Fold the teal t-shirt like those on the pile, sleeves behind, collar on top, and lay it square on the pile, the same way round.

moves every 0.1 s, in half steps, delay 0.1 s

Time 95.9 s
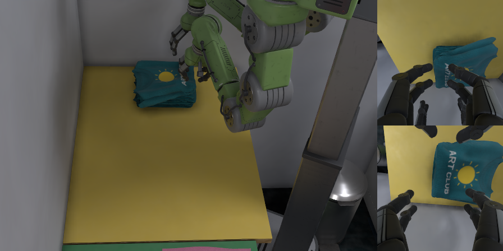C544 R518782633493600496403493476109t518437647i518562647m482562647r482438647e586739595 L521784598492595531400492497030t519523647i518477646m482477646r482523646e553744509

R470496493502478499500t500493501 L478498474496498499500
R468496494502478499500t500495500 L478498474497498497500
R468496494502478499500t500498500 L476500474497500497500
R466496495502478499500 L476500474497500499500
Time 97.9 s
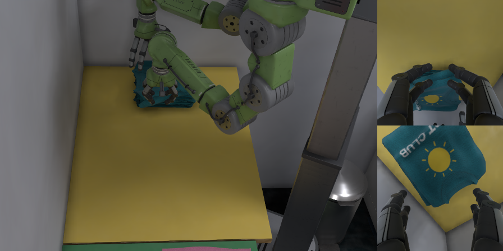C544 R480789628501600494453495412126t519426647i518574647m482574647r482426647e552728604 L493794579498598521400499494031t519524647i518477646m482477646r482524646e546744509

R478514497501486502500 L482518491
R480512496499486503500 L485514494
R484508497499490503500 L488512496
R493504498500494500500 L492508496498498501500
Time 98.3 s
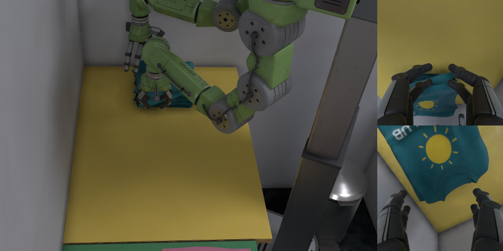C544 R474793628501600493463494407126t519426647i518574647m482574647r482426647e547726605 L489798578499598521400500494031t519524647i518477646m482477646r482524646e545744510

R499500498500498500500 L499502498
L502498499500500500500
hold
hold
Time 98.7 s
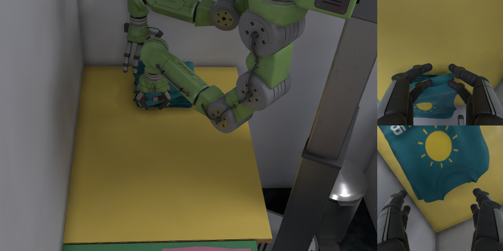C544 R474793628501600493464494407126t519426647i518574647m482574647r482426647e546725606 L489799578499598520400500493031t519524647i518477646m482477646r482524646e544744510

hold
R502506499 L502514499
R502516499 L502528499
R503520501 L502530499
R502518499 L501528497
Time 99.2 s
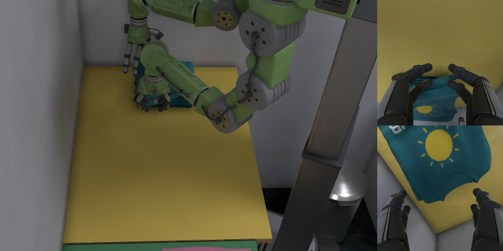C544 R474795628501600493464494407126t519426647i518574647m482574647r482426647e546725606 L489802578499598520400500493031t519524647i518477646m482477646r482524646e544744510

R500514500 L501528497
R502514499 L500526500
R502514499 L502524499
R502514499 L502520499
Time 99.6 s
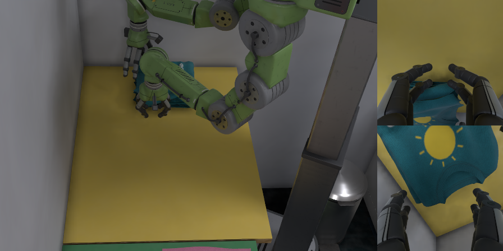C544 R473799628501600493464494407126t519426647i518574647m482574647r482426647e545725606 L489809577499598520400500493031t519524647i518477646m482477646r482524646e544745510

R502510499 L502520499
R502508499 L500518500
R504510499 L500514500
R502510499 L502512499
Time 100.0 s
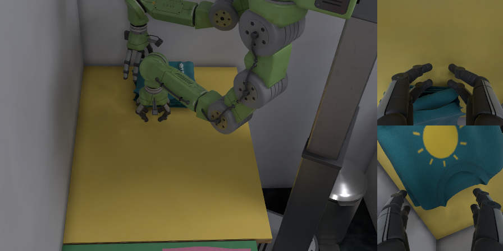C544 R473802628501600493464494407126t519426647i518574647m482574647r482426647e545725606 L489814578499598520400500493031t519524647i518477646m482477646r482524646e544745510

R502508499 L502512499
R501504497 L501510504
R501504497 L501508508
R502506499 L501506510
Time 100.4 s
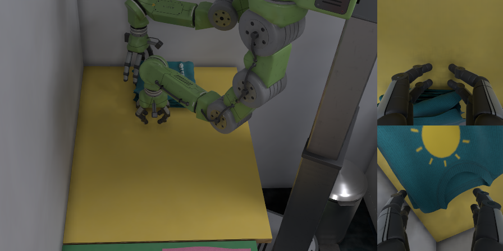C544 R474804628501600493464494407126t519426647i518574647m482574647r482426647e544725607 L488816578499598520400500493031t519524647i518477646m482477646r482524646e543745511

R504504499 L500504513
R503502497 L500504513
L502502512
R501498497 L501496510
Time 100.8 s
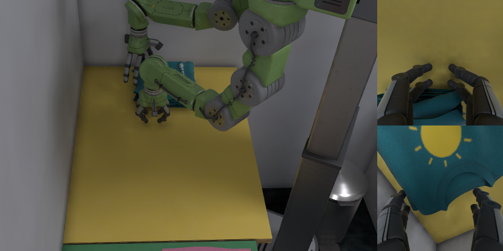C544 R474806628501600493464494407126t519426647i518574647m482574647r482426647e544726606 L488818581499598520400500493031t519524647i518477646m482477646r482524646e542744513

L501492508
R501498497 L501490508
R503498497 L501490508
R503498497 L501488508
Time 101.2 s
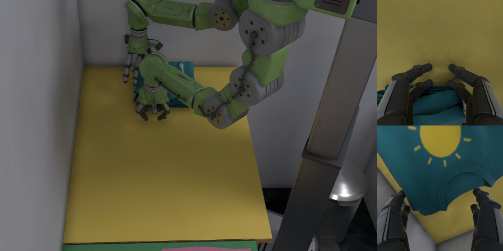C544 R474806628501600493464494407126t519426647i518574647m482574647r482426647e544726606 L488817583499598520400500493031t519524647i518477646m482477646r482524646e541744514

L501486508
R501498497 L501486508
R501498496 L501488508
L500488506
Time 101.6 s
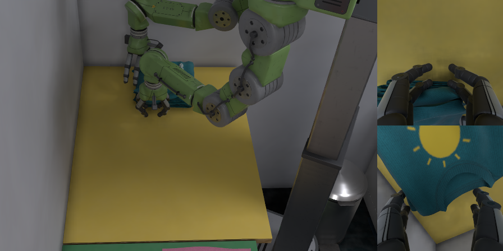C544 R474806628501600493464494407126t519426647i518574647m482574647r482426647e544726606 L488814585499598520400500493031t519524647i518477646m482477646r482524646e540744516

R503496497 L500486506
R503496497 L502486506
L502486506
R503498497 L502488506
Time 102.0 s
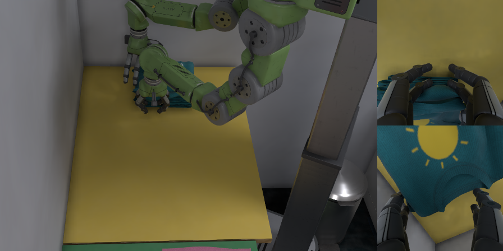C544 R474805627501600493464494407126t519426647i518574647m482574647r482426647e544726606 L488812587499598520400500493031t519524647i518477646m482477646r482524646e540743517

R502498495 L501488508
R502498495t500501500 L501488508
R502498495 L501488508
R502498495t500504501 L501488508
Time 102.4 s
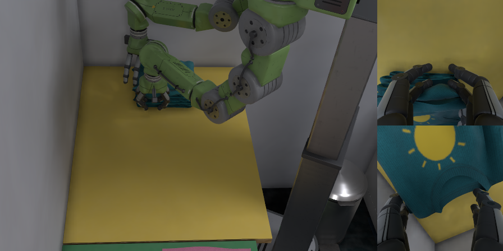C544 R473805627501600493464494407126t518423646i518574647m482574647r482426647e545726606 L488810589499598520400500493031t519524647i518477646m482477646r482525647e539743518

R503498497 L501488508
R503498497t500504502 L500488506
R503498497t500504502 L500488506r500499500
R502498495 L500488506
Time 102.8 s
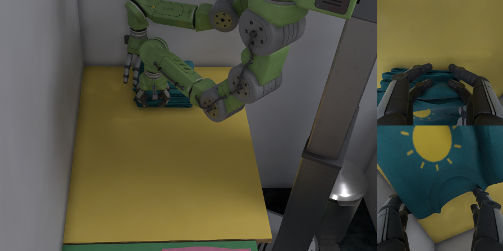C544 R474805626501600493464494407126t518424646i518574647m482574647r482426647e545726605 L488808590499598520400500493031t519524647i518477646m482477646r482524647e539742519

R502498495t500504501 L500490506m500499500
Rt500504501 L501490508
R503498497 L500490506
R503496497 L501492504
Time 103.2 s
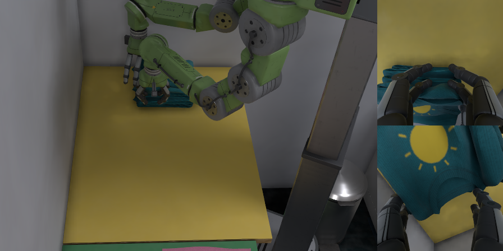C544 R474804626501600493464494407126t518427647i518574647m482574647r482426647e545726605 L488805592499598520400500493031t519524647i518477646m482476646r482524647e538741520

hold
hold
R501498497t501500500
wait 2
R501498502t500499500 L502500493
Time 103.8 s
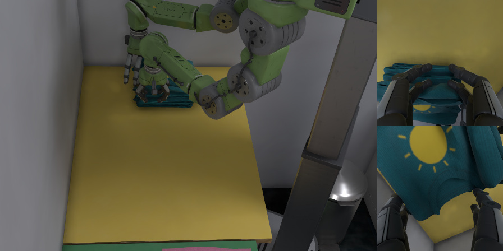C544 R474804625501600493464494407126t519428647i518574647m482574647r482426647e545727605 L487805592499598520400500493031t519524647i518477646m482476646r482524647e538741520

R501498504 L502500487
R502500506 L501500485
R502500506503500501500 L501500485
R500498506 L503500484
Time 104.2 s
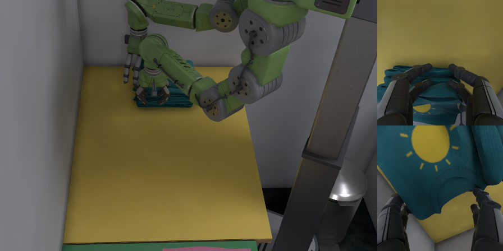C544 R474804627501600493464494407126t519427647i518574647m482574647r482426647e545726605 L488805590499598520400500493031t519524647i518477646m482476646r482524647e539742519

R500498506t500499500 L503500484
Rt500498499 L501498485
R501500504502500499500t500499500 L501498485
R501498504 L502500482
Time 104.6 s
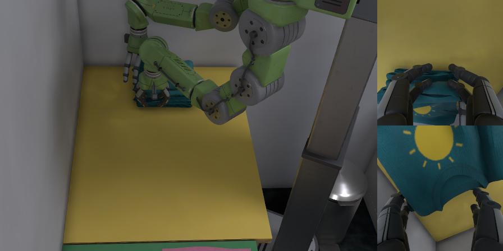C544 R473804628501600494464495407126t519426647i518574647m482574647r482426647e545726606 L488805587499598521400500493031t519524647i518477646m482476646r482524647e540742517

R501496504 L504498482
R499494504 L502494482
R499492504503500501500 L504494480
R499490503 L504492480
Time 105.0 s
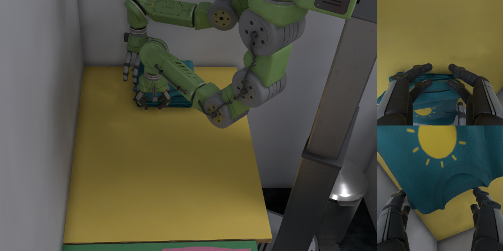C544 R473804629501600495464496407126t519426647i518574647m482574647r482426647e544725606 L488804583499598520400500493031t519524647i518477646m482476646r482524647e541743514

R501490502 L502490482
R501488502 L502490482
R500486500502500499500 L502490482
R499484498 L502488482
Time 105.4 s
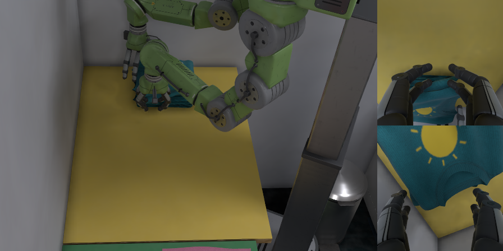C544 R473802630500600496464496407126t519426647i518574647m482574647r482426647e544725606 L488802579499598521400500493031t519524647i518477646m482476646r482524647e543744511

R499482498 L503484484
R501476497 L504482486
R501472497502500499500 L506482487
R502468499 L506478487
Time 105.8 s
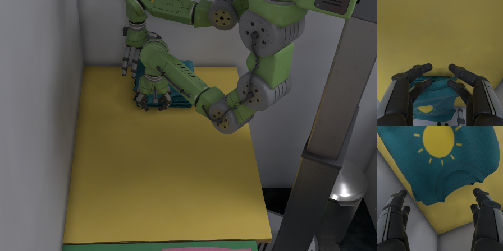C544 R472798630501600497464497407126t519426647i518574647m482574647r482426647e544725606 L489799576499598521400500493031t519524647i518477646m482476646r482524647e545744509

R501466497 L506476487
R501462497503500501500 L507474489
R501462497 L507476489
R501476497 L504484492
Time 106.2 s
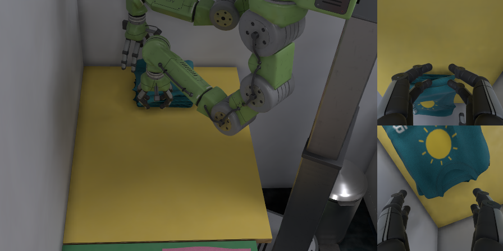C544 R472790630500600499464499407126t519426647i518574647m482574647r482426647e545724605 L490794574499598521400500493031t519524647i518477646m482476646r482524647e546744508

hold
hold
hold
R502498495500498500500t500503500i500497500m500497500r500503500 L502502499
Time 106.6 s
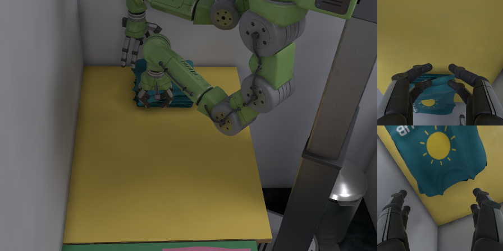C544 R472788630500600499464499407126t519426647i518574647m482574647r482426647e545724605 L490793573499598520400500493031t519524647i518477646m482476646r482524647e546743507

R506498492t500509500i500492500m500491500r500508500 L501504497
R507498489500496500500t500512500i500489500m500489500r500511500 L501504497
R506498487498496501500t500510499i500490499m500490499r500511499 L503504497
R506500487498496501500t500508499i500490499m500490499r500510499 L502506495
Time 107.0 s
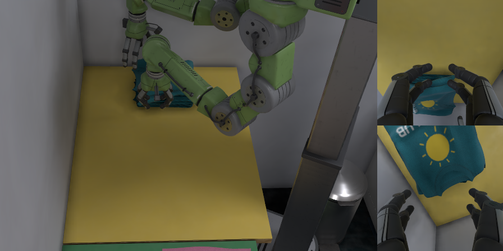C544 R472788628500600498466499406111t519436647i518564647m482564647r482436647e546724604 L490794573499598520400500493031t519524647i518477646m482476646r482524647e546744507

R506500487500494500500t500506499i500489499m500490499r500511499 L501508496
R506498487500494500500t500505500i500488500m500489500r500512500 L501508496
R506498485500494500500t500506500i500487500m500488500r500513500 L501506496503500501500
R507498485500494500500t500507500i500487500m500488500r500513500 L501508496
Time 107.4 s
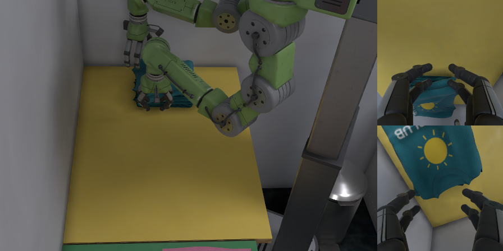C544 R473788625500600498470498405090t519444646i518550646m482551647r482450646e547725603 L490796572499598521400500493031t519524647i518477646m482476646r482524647e547744507

R509498484498494501500t500508500i500488500m500488500r500512500 L501508497
R509498484498494501500t500508500i500488500m500488500r500512500 L501508497
R507498483500494500500t500509500i500488500m500488500r500512500 L501508497
R507498483500492500500t500509500i500495500m500490500r500505500 L501508496
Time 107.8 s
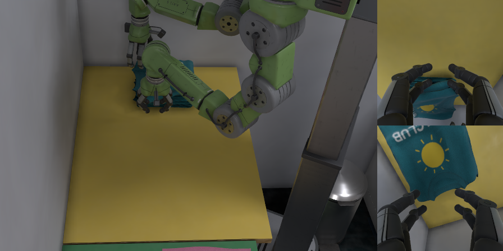C544 R475788622500600497475497403065t519454646i518535646m482537647r482465646e549727602 L490798572499598521400500493031t519524647i518477646m482476646r482524647e547744506

R509500482499492498500t500510500i500495500m500495500r500505500 L501510496
R510500480500492500500t500512500i500497500m500496500 L501510497
R508498480498494501500t500503500i500495499m500495499r500505499 L499508498
R510498480498492501500t500512497i500479494m500479494r500521494 L499508498
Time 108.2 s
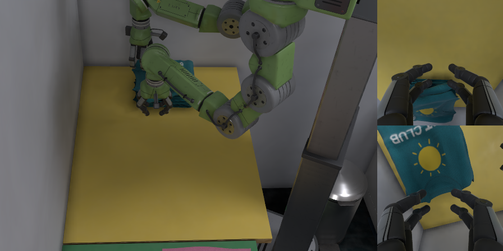C544 R476788618500600497480497402046t519468647i518529646m482529647r482471646e551728600 L490800571499598521400500493031t519524647i518477646m482476646r482524647e548745506

R510498480500492500500t500504500i500499500m500499500r500501500 L499510498503500501500
R510500480500492500500t500509498i500492498m500492498r500508498 L502510499
R510500480500492500500t500498502i500510503m500510503r500490503 L502510499
R510502480500492500500t500498501 L500510500
